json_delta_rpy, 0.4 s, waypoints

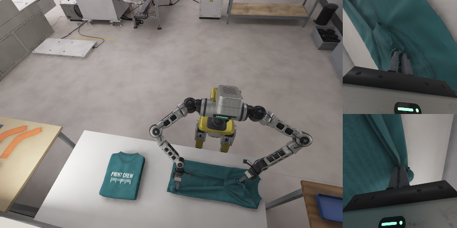R 510 -236 27, 62 0 -79, 79 1 62, 4. L 377 217 37, 36 -45 -82, -51 64 -57, 9. Base. Camera 816 -134 1391, -57 -17 -81, -21 98 -6

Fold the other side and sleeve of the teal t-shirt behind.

{"right": {"position": {"x": 0.2, "y": -0.4, "z": -1.5}, "rotation": {"roll": 0.0, "pitch": 0.2, "yaw": 0.0}, "grip": 0.20}, "left": {"position": {"x": -1.7, "y": -0.2, "z": -3.3}, "rotation": {"roll": -0.2, "pitch": 0.0, "yaw": 0.3}, "grip": 0.20}, "base": {"forward": -0.1, "left": 0.0, "turn_left": 0.0}}
